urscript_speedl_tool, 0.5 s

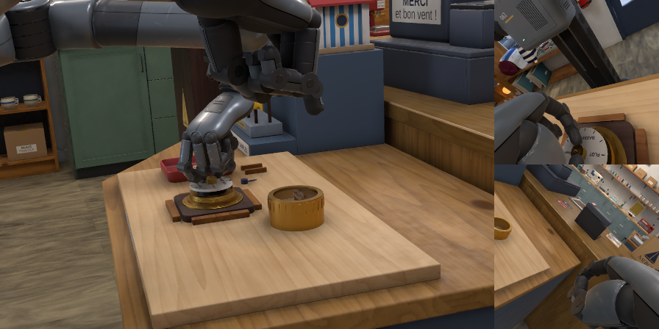R 7 110 523, 7 100 5, 81 -9 59, 0, tips 35 77 95, 30 110 120, 6 40 65, -13 38 60. L -75 292 991, 0 100 0, 64 0 76, 4, tips 17 -31 107, 25 -59 110, 6 -45 64, -14 -42 56. Camera 1195, -2 26 96, 100 7 0

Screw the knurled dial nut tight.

speedl(in_tool([-0.001, -0.001, 0.000, 0.00, 0.00, 0.00]), a=5) # right
rq_move(255) # right
set_thumb([0.000, 0.000, 0.000]) # right
set_index([0.000, 0.000, 0.000]) # right
set_middle([0.000, 0.000, 0.000]) # right
set_ring([0.000, 0.000, 0.000]) # right
speedl(in_tool([-0.002, 0.000, 0.000, 0.00, 0.00, 0.00]), a=5) # left
rq_move(238) # left
set_thumb([-0.002, 0.020, 0.006]) # left
set_index([0.002, -0.020, 0.010]) # left
set_middle([0.000, 0.000, 0.000]) # left
set_ring([0.000, 0.000, 0.000]) # left
